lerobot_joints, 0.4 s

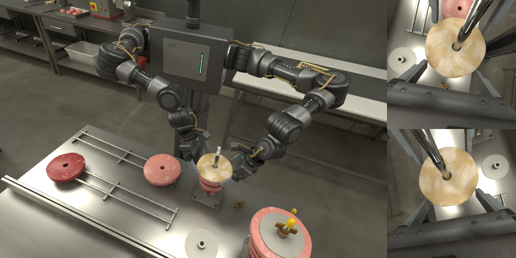R joints 98 -10 -107 84 -44 3 -74, 480 200 192, 6 48 -87, 99 -13 -1, 110. L joints 105 56 -118 102 -53 27 -136, 495 310 189, -6 -48 -87, -99 13 0, 110. Torso joints 856. Base. Camera 1033 274 841, -73 -16 -66, -29 95 9
{"right_j1.pos": 98.3, "right_j2.pos": -10.4, "right_j3.pos": -107.1, "right_j4.pos": 84.0, "right_j5.pos": -43.7, "right_j6.pos": 3.3, "right_j7.pos": -74.3, "right_grip.pos": 100, "left_j1.pos": 105.1, "left_j2.pos": 55.7, "left_j3.pos": -117.9, "left_j4.pos": 102.5, "left_j5.pos": -53.3, "left_j6.pos": 27.0, "left_j7.pos": -136.2, "left_grip.pos": 100, "t1.pos": 855.6, "forward.pos": 0.0, "left.pos": 0.0, "turn_left.pos": 0.0}

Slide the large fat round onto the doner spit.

{"right_j1.pos": 98.2, "right_j2.pos": -9.1, "right_j3.pos": -107.0, "right_j4.pos": 86.0, "right_j5.pos": -43.1, "right_j6.pos": 2.0, "right_j7.pos": -74.3, "right_grip.pos": 100, "left_j1.pos": 104.9, "left_j2.pos": 56.2, "left_j3.pos": -118.0, "left_j4.pos": 101.6, "left_j5.pos": -53.3, "left_j6.pos": 28.2, "left_j7.pos": -137.7, "left_grip.pos": 100, "t1.pos": 855.6, "forward.pos": 0.0, "left.pos": 0.0, "turn_left.pos": 0.0}
